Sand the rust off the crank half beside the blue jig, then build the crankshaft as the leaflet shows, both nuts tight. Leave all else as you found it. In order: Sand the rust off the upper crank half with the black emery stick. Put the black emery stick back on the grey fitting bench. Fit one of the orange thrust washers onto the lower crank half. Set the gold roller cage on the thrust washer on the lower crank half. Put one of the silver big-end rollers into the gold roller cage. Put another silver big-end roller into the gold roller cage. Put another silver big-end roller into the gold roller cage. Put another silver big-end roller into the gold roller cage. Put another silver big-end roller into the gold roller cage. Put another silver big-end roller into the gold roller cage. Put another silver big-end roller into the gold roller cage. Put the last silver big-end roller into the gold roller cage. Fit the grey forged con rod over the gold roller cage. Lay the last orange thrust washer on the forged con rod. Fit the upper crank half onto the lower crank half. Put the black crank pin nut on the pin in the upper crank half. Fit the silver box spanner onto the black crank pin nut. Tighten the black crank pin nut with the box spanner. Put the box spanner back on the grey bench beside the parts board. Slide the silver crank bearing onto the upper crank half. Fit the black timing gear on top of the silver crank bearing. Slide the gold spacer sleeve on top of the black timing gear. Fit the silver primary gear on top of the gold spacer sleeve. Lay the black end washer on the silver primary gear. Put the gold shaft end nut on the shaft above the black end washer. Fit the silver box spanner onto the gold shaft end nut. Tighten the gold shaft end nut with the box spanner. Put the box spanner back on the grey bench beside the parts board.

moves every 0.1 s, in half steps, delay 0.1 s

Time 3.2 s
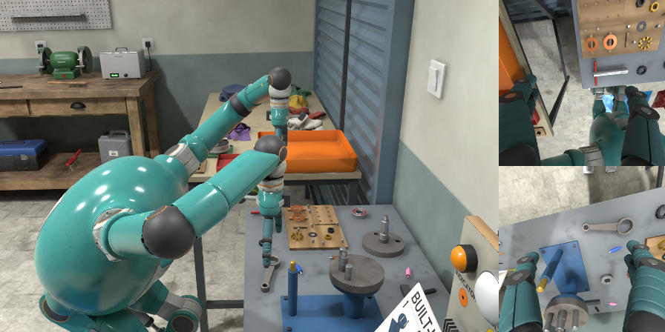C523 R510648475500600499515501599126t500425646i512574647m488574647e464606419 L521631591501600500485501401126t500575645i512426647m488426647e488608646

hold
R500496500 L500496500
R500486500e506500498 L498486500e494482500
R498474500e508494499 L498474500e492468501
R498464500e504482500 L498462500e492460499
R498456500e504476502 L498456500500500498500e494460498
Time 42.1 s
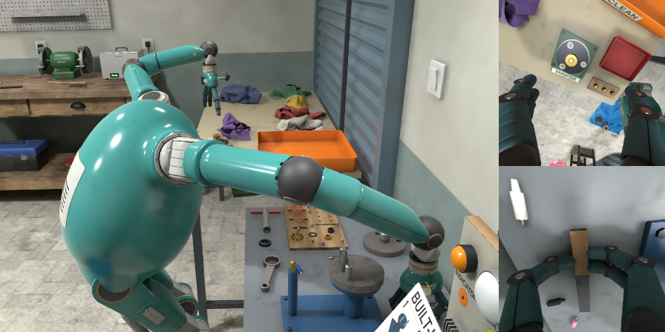C523 R592685450504600501400504503014t500483629i512514630m488514631e524592442 L456622693501600501539500408126t500575645i512426647m488426647e386580675

Rt500498500i500502500m500502500
Rt500497499i500503500m500503500
Rt500496500i500504500m500504500
Rt500493501i500508500m500508500
Rt500496500i500506500m500506500
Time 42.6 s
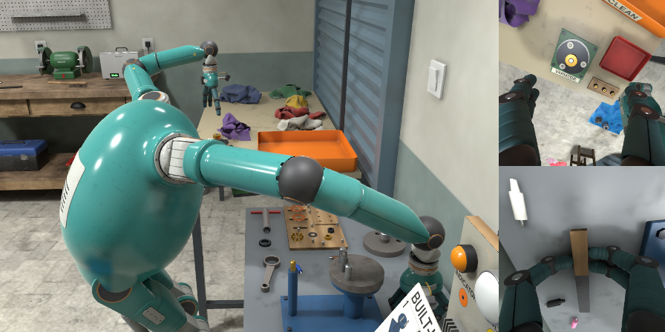C523 R592685450504600501400504503021t500479629i512517631m488517631e524592442 L456622693501600501539500408126t500575645i512426647m488426647e386580675

Rt500499500
hold
R500496500
R500486500
R502472502
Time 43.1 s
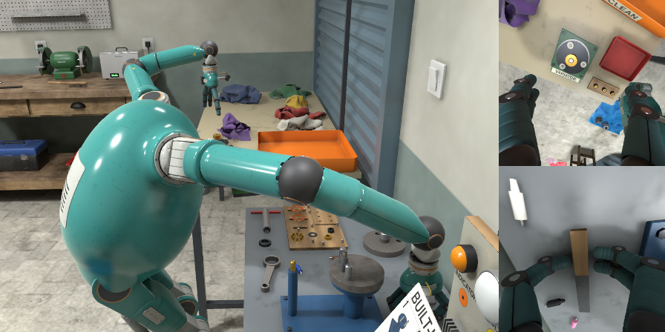C523 R592685450504600501400504503030t500476630i512523631m488523631e524592442 L456622693501600501539500408126t500575645i512426647m488426647e386580675

R505460512
R510452529
R512452561e511478517
R511458593
R500466610
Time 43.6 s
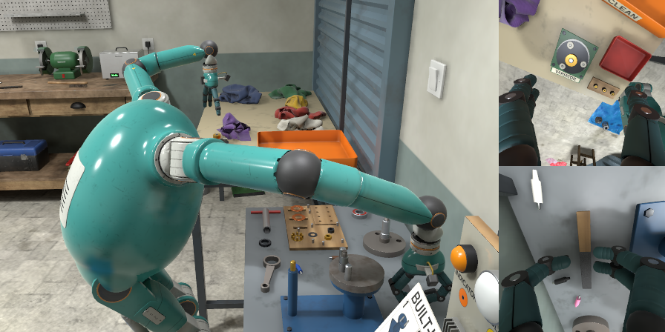C523 R594674457504600501400504503030t500476630i512523631m488523631e524587443 L456622693501600501539500408126t500575645i512426647m488426647e386580675

R486474613
R474478610
R466482610
R460486609
R458490609502500502500e518486531
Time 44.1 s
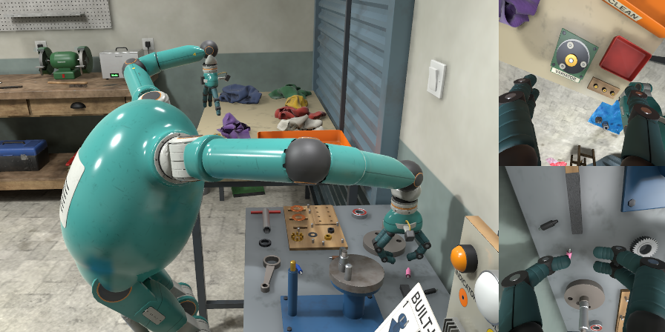C523 R590667487505600501400505503030t500476630i512523631m488523631e527584449 L456622693501600501539500408126t500575645i512426647m488426647e386580675

R454492607
R450494605
R446496604
R444498604
R442500602e526492558
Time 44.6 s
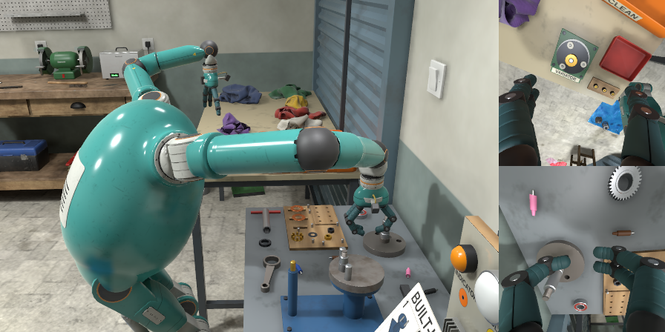C523 R577665516504600501400504503030t500476630i512523631m488523631e533582458 L456622693501600501539500408126t500575645i512426647m488426647e386580675

R440502600e524490560
R439504598e523496564
R435508597e523500570
R431512595e520500578
R431514587
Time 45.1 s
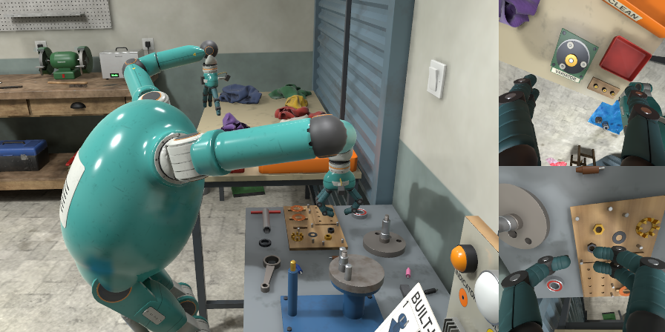C523 R560665543504600501400504503030t500476630i512523631m488523631e540580475 L456622693501600501539500408126t500575645i512426647m488426647e386580675

R439518564
R455516539
R475512516
hold
hold
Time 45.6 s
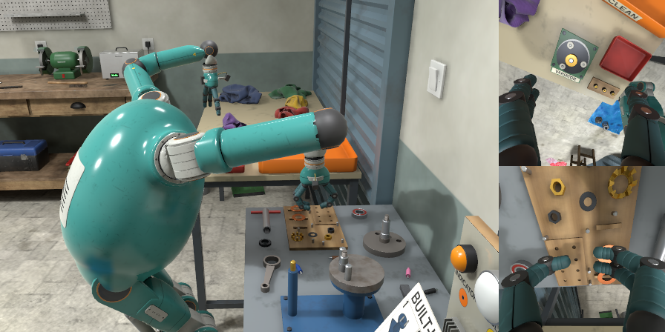C523 R547669558504600501400504503030t500476630i512523631m488523631e543581489 L456622693501600501539500408126t500575645i512426647m488426647e386580675

hold
B499501496
B498504484
R500500500 B496507467
B493511452
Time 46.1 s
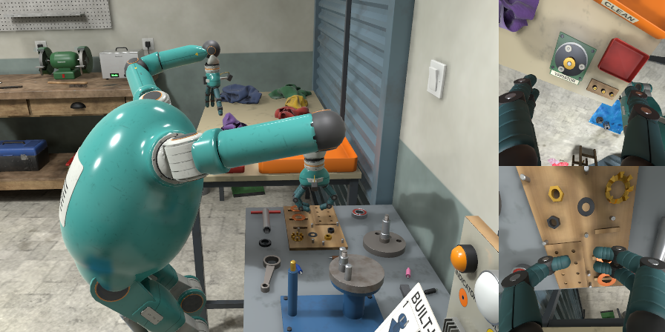C523 R546669555504600501400504507030t500476630i512523631m488523631e541581487 L460622693501600501536500407126t500575645i512426647m488426647e387580677

B491514441
B491515434
B491515432
B492514436
B493512445
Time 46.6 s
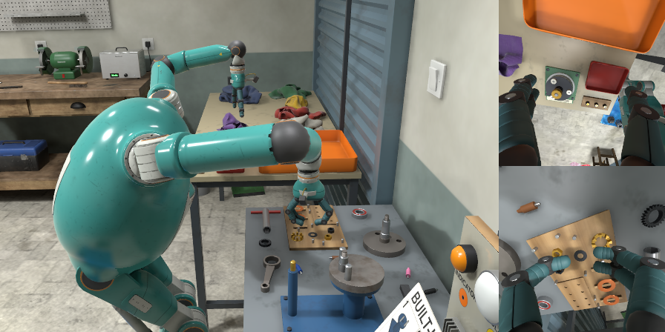C523 R539669532504600500405504530030t500476630i512523631m488523631e519581468 L487622685501600500514500401126t500575645i512426647m488426647e411580686

B494510458
B496506473
hold
hold
R502498502 B500500500
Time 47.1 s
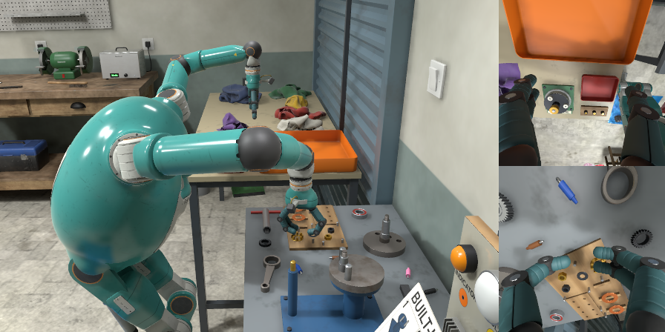C523 R533669521505600500408504540030t500476630i512523631m488523631e504581458 L499622680501600500503500400126t500575645i512426647m488426647e427580689

R500482522500504500500t500492500i500508500m500508500
R499466546500508500500t500491501i500509500m500509500
R498462576500514502500
R499468596500520504500t500496500
R498480608500524502500
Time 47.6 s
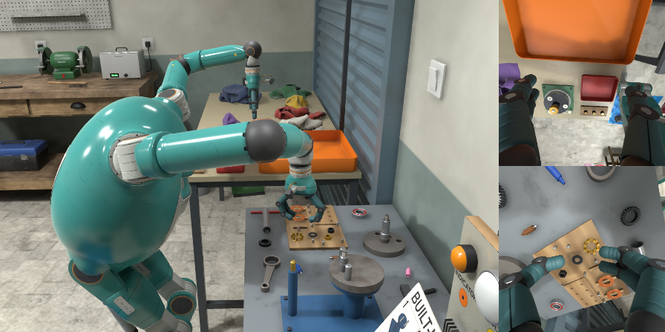C523 R533663533504600499412503547046t500468631i512531631m488531631e507579465 L499622680501600500503500400126t500575645i512426647m488426647e427580689

R498488612502526502500e523498600
R498496612502526502500e516500603
R498502612502526502500
R498508612502524502500
R500510608502522502500
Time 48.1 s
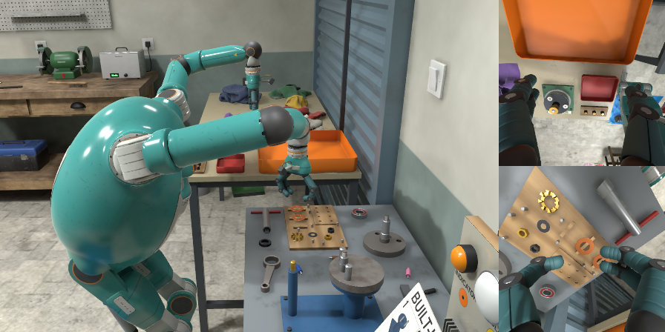C523 R533661564501600499426501567048t500467630i512532631m488532631e512580493 L499622680501600501502500400126t500575645i512426647m488426647e427580689

R498514586502516502500
R498512560502510500500
R500506532
hold
hold
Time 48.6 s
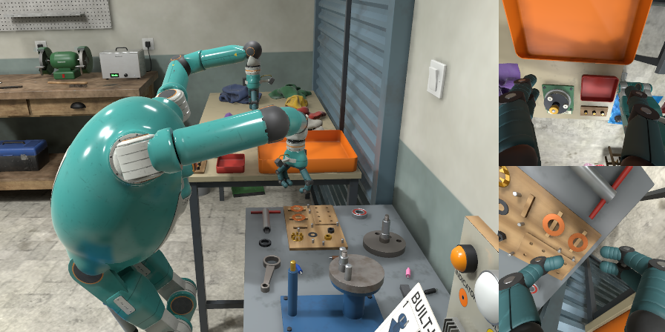C523 R533664581500600500434500575048t500467630i512532631m488532631e512585512 L499622680501600500502500400126t500575645i512426647m488426647e427580689

hold
hold
R502516498
R506532496
R508548497
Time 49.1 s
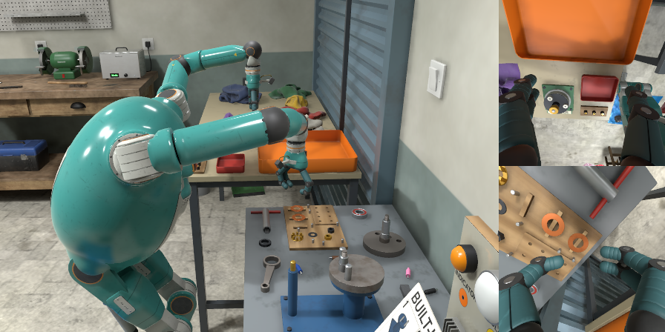C523 R533666581500600500433500575048t500467630i512532631m488532631e512586512 L499622680501600500502500400126t500575645i512426647m488426647e427580689

R510554495500502500500
R506548496
R504538498
R502528498
R500524498
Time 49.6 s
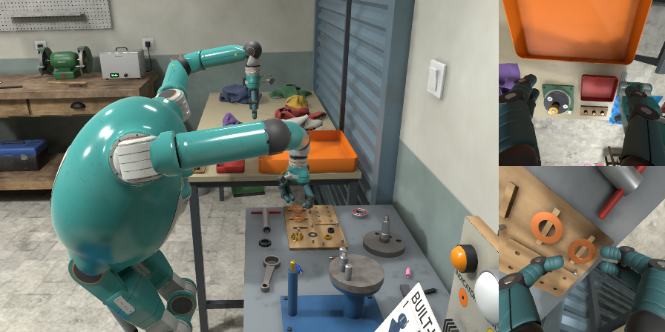C523 R535678580500600500434500575048t500467630i512532631m488532631e512593513 L499622680501600500502500400126t500575645i512426647m488426647e427580689

R500518500
R500512500
R500506500
hold
hold
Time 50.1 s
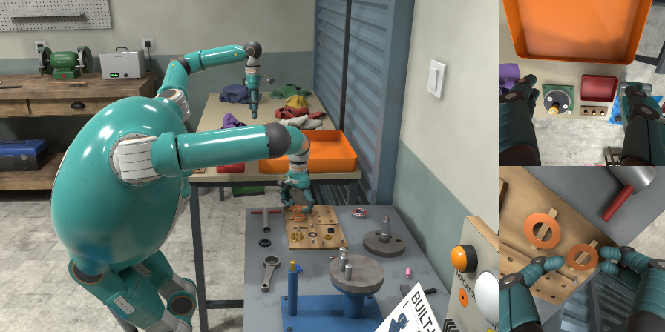C523 R535681580500600500434500575048t500467630i512532631m488532631e513596513 L499622680501600500502500400126t500575645i512426647m488426647e427580689

hold
hold
R498500502
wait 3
Rt500504500i500495500m500495500
hold
Ri500495500
Rt500506500i500495500m500495500
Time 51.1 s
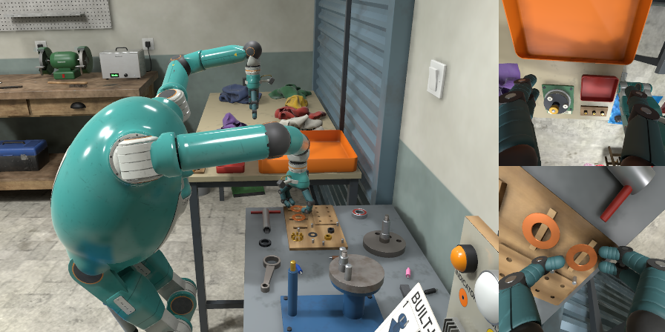C523 R535681580500600500434500575042t500469630i512529631m488529631e512596514 L499622680501600500502500400126t500575645i512426647m488426647e427580689

Ri500495500m500495500
Ri500495500m500495500
Rt500499499i500499499m500499499
Rt500501498i500499499m500499499
Rt500502498i500498499m500498499
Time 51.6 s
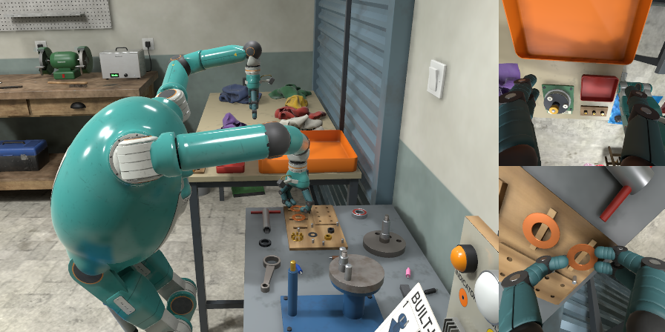C523 R535681580500600500434500575034t500473630i512524631m488524631e512596514 L499622680501600500502500400126t500575645i512426647m488426647e427580689

hold
Rt500503499i500497499m500497499
Rt500503500
Ri500497499m500497499
hold
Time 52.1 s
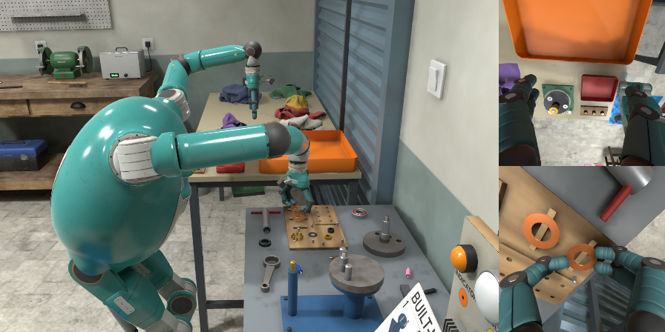C523 R535681580500600500434500575032t500474629i512524630m488523630e512596514 L499622680501600500502500400126t500575645i512426647m488426647e427580689

hold
R500488500
R503474492
R507454460500496500500
R510442425500490500500
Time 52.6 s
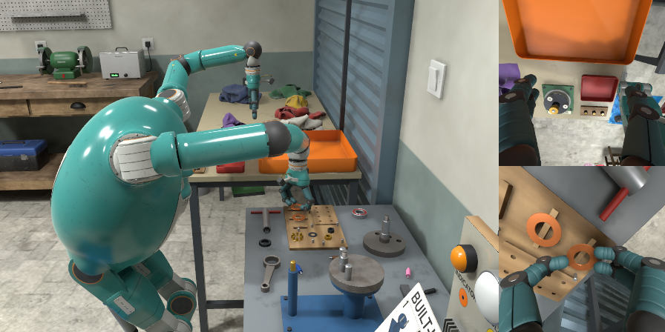C523 R535679579500600500434500575032t500474630i512523630m488523630e513594513 L499622680501600500502500400126t500575645i512426647m488426647e427580689

R511440403500488500500
R512446397500486500500
R514450395500484502500
R514452395498484502500e483462404
R514454393498482500500e477464408
